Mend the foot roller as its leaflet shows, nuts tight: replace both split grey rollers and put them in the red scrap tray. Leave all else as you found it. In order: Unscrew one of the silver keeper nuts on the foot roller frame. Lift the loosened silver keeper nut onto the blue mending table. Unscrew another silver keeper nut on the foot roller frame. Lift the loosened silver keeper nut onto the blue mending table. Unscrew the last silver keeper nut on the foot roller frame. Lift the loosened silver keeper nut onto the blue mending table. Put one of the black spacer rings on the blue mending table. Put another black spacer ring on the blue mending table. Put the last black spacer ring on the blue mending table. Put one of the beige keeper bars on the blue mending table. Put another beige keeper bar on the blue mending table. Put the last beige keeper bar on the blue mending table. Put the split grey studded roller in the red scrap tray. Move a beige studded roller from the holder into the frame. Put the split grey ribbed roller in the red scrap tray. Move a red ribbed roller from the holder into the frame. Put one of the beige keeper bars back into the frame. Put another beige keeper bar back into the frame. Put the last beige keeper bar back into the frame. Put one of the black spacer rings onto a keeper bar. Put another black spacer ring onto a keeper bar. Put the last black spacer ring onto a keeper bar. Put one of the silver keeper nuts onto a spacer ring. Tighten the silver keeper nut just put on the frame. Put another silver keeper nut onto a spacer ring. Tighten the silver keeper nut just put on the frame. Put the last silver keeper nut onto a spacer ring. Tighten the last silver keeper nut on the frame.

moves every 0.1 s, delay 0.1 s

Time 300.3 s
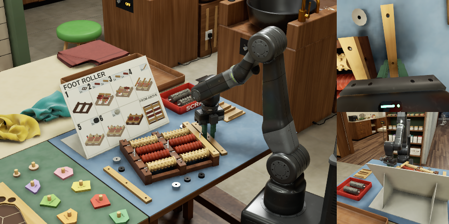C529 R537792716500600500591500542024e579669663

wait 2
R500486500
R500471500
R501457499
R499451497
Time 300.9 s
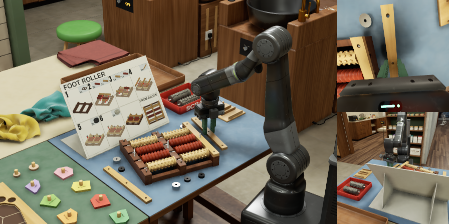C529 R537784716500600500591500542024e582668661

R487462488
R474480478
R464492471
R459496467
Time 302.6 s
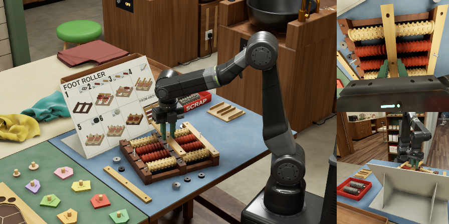C529 R497772683500600500591500542024e572670651

R501509500
R501512500
R501515500
R501514500
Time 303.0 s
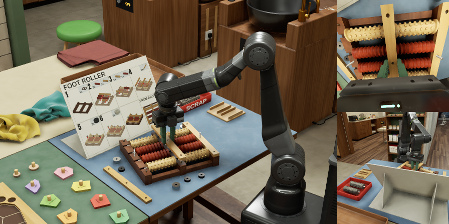C529 R497776683500600500591500542024e570670651

R501511500
R501506500
hold
hold
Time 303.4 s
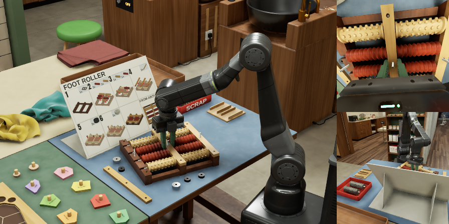C529 R497781683500600500591500542024e568671652

R501501500500500500516
hold
hold
hold
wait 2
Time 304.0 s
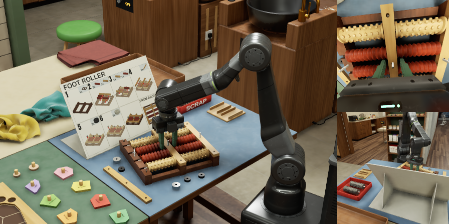C529 R497781683500600500591500542040e568671652

hold
R500499500
hold
hold
R501492500
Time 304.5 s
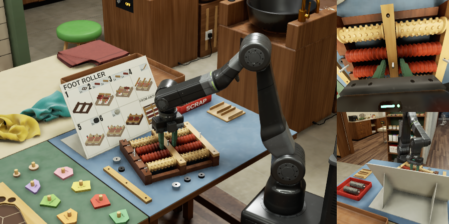C529 R496781683500600500591500542040e567671652

R501484500
R501477500
R498473497
R488479484500498500500
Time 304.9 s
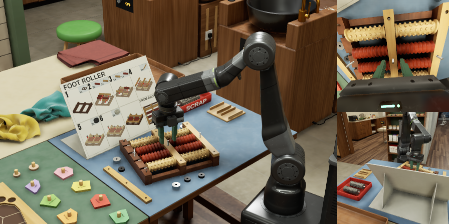C529 R496772682500600500591500542040e572670651

R475489469500496500500
R466497459500494500500
R462500454500492500500
R461503453500492500500
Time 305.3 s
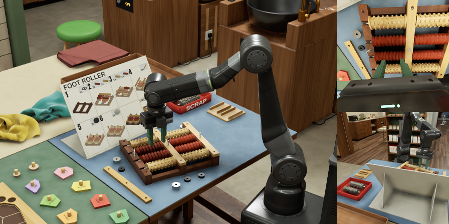C529 R482769666500600501587500550040e564672646

R461506453500492500500
R462510454499491500500
R464514456499491501500
R472520466500493501500
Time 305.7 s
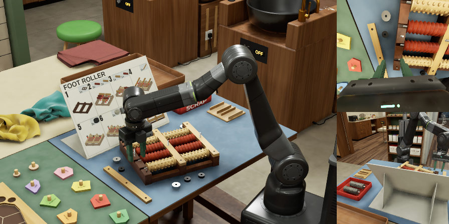C529 R465773645500600501580499560040e550679639

R482524478500495501500
R492529490
R499529498
R501518500
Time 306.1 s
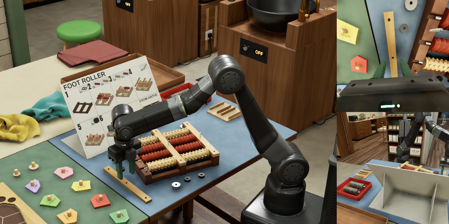C529 R460786639500600501577500564040e542684635

hold
hold
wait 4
R502499501
hold
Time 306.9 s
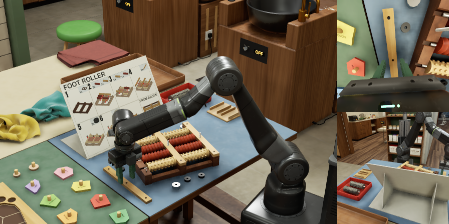C529 R460787639500600501577500564040e542684635

hold
hold
R501504500
R501510501
R501511501
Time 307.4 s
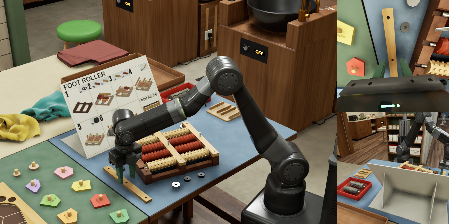C529 R460789639500600501577500564040e541685635

R501508500500500500474
hold
R501500500
hold
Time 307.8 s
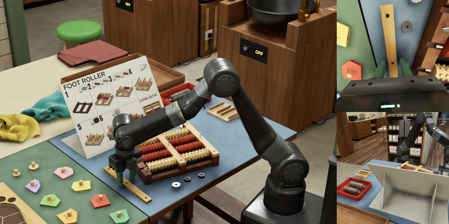C529 R460792639500600501577500564040e540686635

hold
hold
hold
hold
R501486500
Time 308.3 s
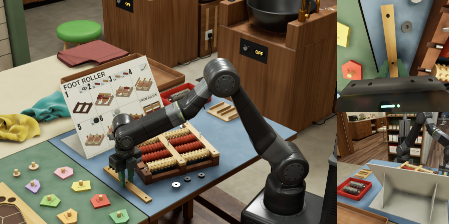C529 R460792639500600501577500564024e540686635

R501473501
R503465506500502500500
R504464513500505500500
R506467526499508500500
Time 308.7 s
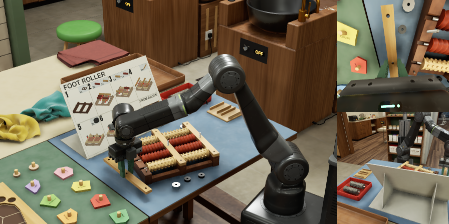C529 R461778642500600501579500561024e545682637

R508472538500510500500
R509480545500511500500
R510489547500511500500
R509497540500509500500
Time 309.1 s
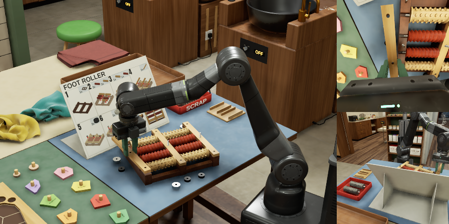C529 R464770661500600500588500547024e550679645

R507503529501506500500
R505503515501503500500
hold
hold
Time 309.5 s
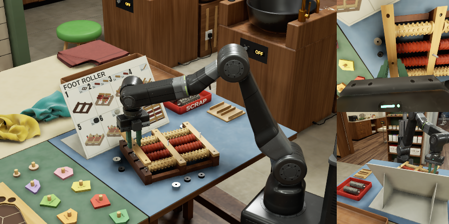C529 R466771669500600500591500542024e550679648

hold
R501501500
R501504501
R501507501
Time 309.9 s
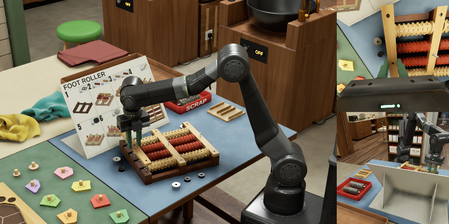C529 R466772669500600500591500542024e550679648

R502509500
R502512500500501500500
R501515500
R501514500
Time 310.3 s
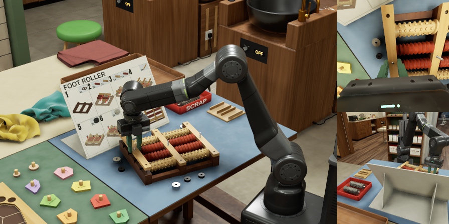C529 R466776669500600500591500542024e548680648

R501511500
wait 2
R501500500
hold
R501500500500500500516
hold
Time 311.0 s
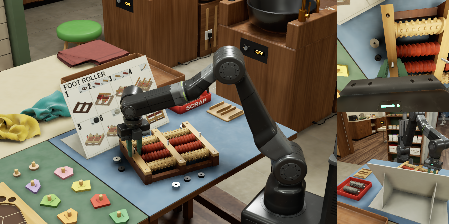C529 R466780669500600500591500542024e546681648

hold
hold
hold
hold
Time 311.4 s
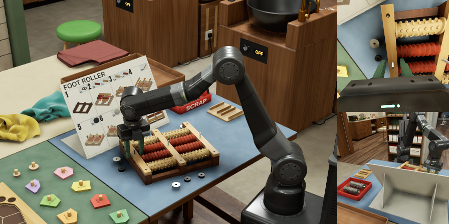C529 R466781669500600500591500542040e546681648

R502492500
R502484500
R501476500
R503472500
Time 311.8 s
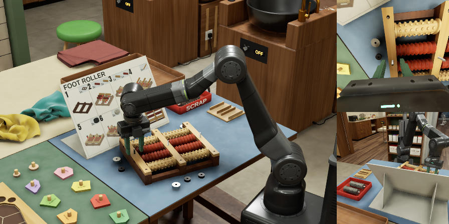C529 R466776669500600500591500542040e548680648

R517469496
R534469491
R549477487
R559488485
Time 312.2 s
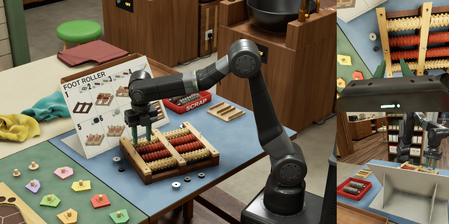C529 R479763665500600500591500542040e564672646

R563498483
R563506483
R562514484
R559521484
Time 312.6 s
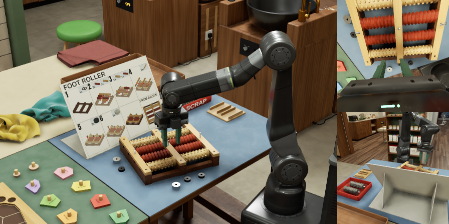C529 R507765658499600501591500542040e589666644

R553532485
R544541488
R529543493
R515538497
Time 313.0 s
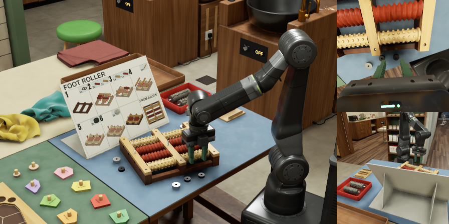C529 R526782653500600501591500542040e597665644

R506523499
hold
hold
hold
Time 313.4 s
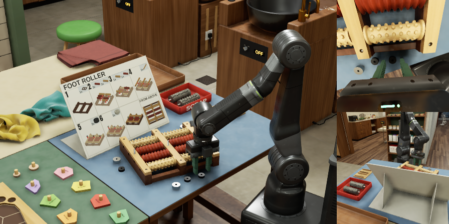C529 R527788652500600500591500542040e594665644

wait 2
R499500500
R499501500
hold
R500500500
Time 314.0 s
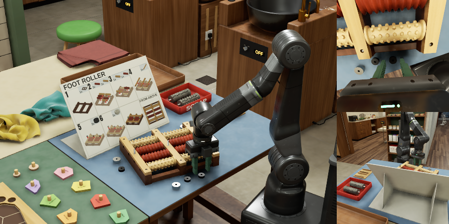C529 R527788652500600500591500542040e593665644

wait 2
R501506500
R501511500
R500511500
R500508500500500500472
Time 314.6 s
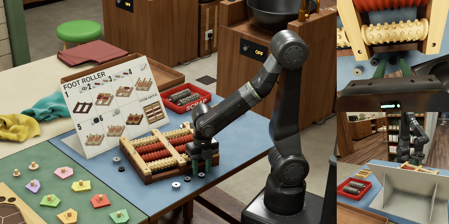C529 R527791652500600500591500542040e590666643

hold
R501501500
hold
hold
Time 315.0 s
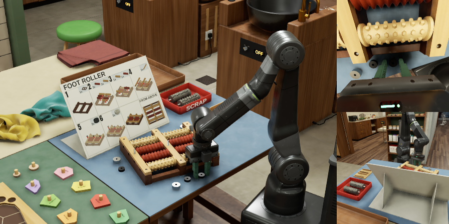C529 R527793652500600500591500542021e589666643

hold
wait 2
R500489500
R500478500
R500467500
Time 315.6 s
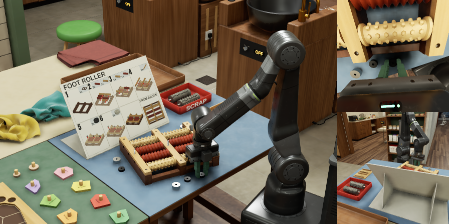C529 R527791652500600500591500542021e591666643

R500461503
R501465518
R501473535
R501482550
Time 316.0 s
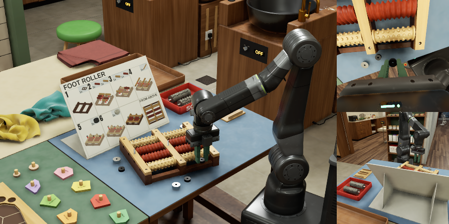C529 R527774657500600500591500542021e604665645

R501489559
R501495563
R501500563
R502504554501499500500
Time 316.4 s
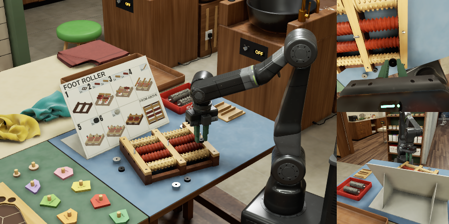C529 R527770683500600499591501542021e597665647

R502506541
R501505523
hold
R500500501
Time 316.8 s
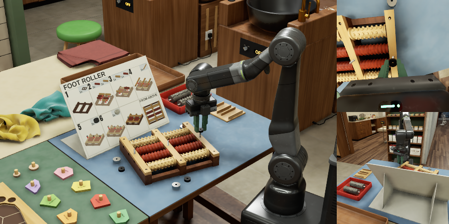C529 R528771697500600500591500542021e592666650

hold
hold
R500502499
R500505499
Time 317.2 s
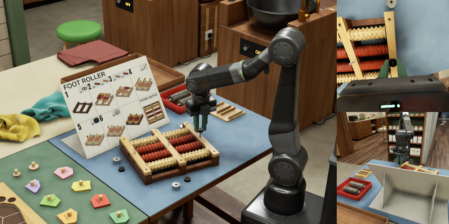C529 R527772697500600500591500542021e591666650

R500508499
R501510500
R501513500
R500514500
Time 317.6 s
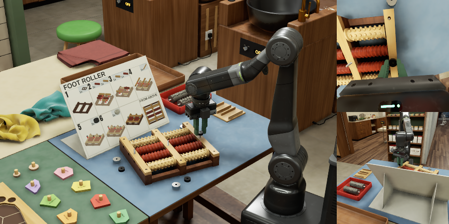C529 R528776697500600500591500542021e589666651

R500508500
hold
hold
R500501500500500500514
hold
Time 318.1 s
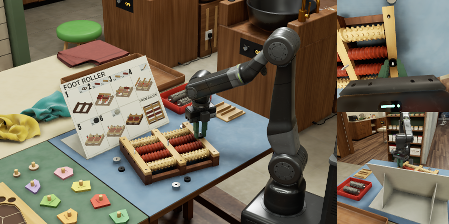C529 R527778697500600500591500542021e588666652

hold
hold
hold
hold
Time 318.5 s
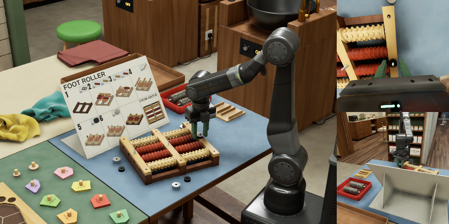C529 R527779697500600500591500542035e587666652

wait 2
R501494499
R501487499
R501481500
R499479497500500500505
R495484481
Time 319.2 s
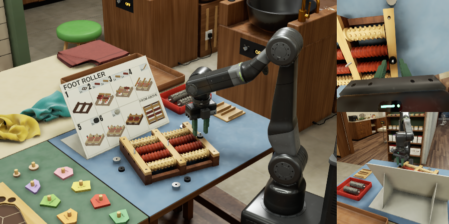C529 R528772697500600500591500542035e592666649

R491490464
R487496452
R486500446
R486504444
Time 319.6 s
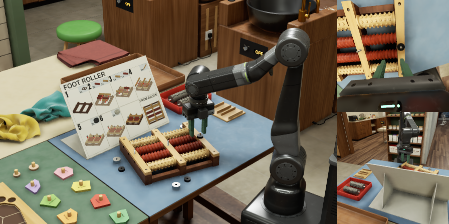C529 R523769680500600501591500542040e597665646

R485507444
R485511445
R486516448499501500500
R490521461
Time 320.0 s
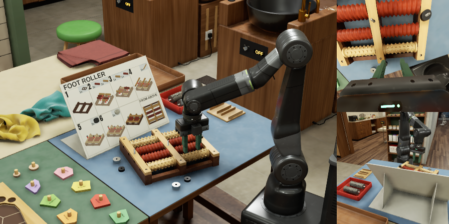C529 R516773656500600501591499542040e593665644

R494525475
R497529488
R499530497
R500519500
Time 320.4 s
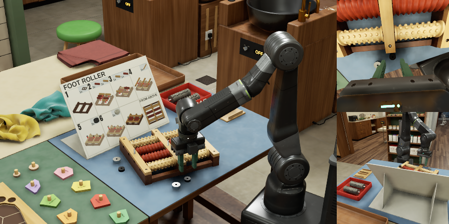C529 R514784646500600501591499542040e583667642

hold
hold
R501499501
hold
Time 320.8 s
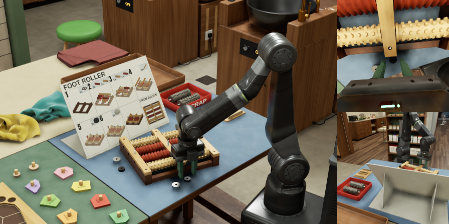C529 R514788646500600500591500542040e583667641

hold
R500506500
R500512500
R501512500
